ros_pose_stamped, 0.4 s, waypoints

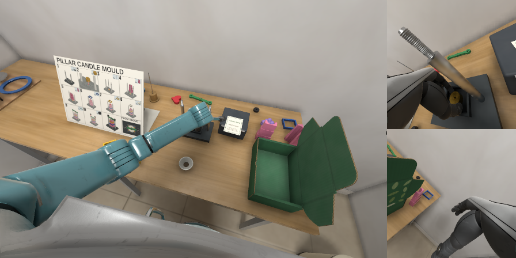R 429 -488 249, 0 0 -100, 100 0 0, 96, tips 15 -12 123, 21 106 124, 4 106 125. L 551 104 35, 1 -1 -100, -86 -51 0, 17, tips 16 -24 123, 15 -69 124, 7 -43 73. Base. Head 12 54. Camera 114 16 616, 58 13 -81, 22 -98 0
right_pose: {position: {x: 0.4289, y: -0.4885, z: 0.2491}, orientation: {x: -0.707, y: -0.707, z: 0.000, w: 0.001}}
right_gripper: {position: 0.0960}
right_thumb: {thumb_x: 0.0150, thumb_y: -0.0120, thumb_z: 0.1231}
right_index: {index_x: 0.0212, index_y: 0.1056, index_z: 0.1243}
right_middle: {middle_x: 0.0040, middle_y: 0.1063, middle_z: 0.1253}
left_pose: {position: {x: 0.5510, y: 0.1043, z: 0.0347}, orientation: {x: 0.868, y: -0.497, z: 0.008, w: 0.003}}
left_gripper: {position: 0.0168}
left_thumb: {thumb_x: 0.0165, thumb_y: -0.0245, thumb_z: 0.1234}
left_index: {index_x: 0.0155, index_y: -0.0690, index_z: 0.1238}
left_middle: {middle_x: 0.0066, middle_y: -0.0434, middle_z: 0.0732}
base: {forward: 0.0000, left: 0.0000, turn_left: 0.000}
head: {pan: 0.217, tilt: 0.939}

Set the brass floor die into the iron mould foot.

right_pose: {position: {x: 0.4288, y: -0.4884, z: 0.2491}, orientation: {x: -0.707, y: -0.707, z: 0.000, w: 0.001}}
left_pose: {position: {x: 0.5511, y: 0.1034, z: 0.0372}, orientation: {x: 0.868, y: -0.496, z: 0.010, w: 0.003}}
left_gripper: {position: 0.0360}
left_thumb: {thumb_x: 0.0127, thumb_y: -0.0124, thumb_z: 0.1244}
left_index: {index_x: 0.0148, index_y: -0.0830, index_z: 0.1259}
left_middle: {middle_x: 0.0066, middle_y: -0.0435, middle_z: 0.0744}
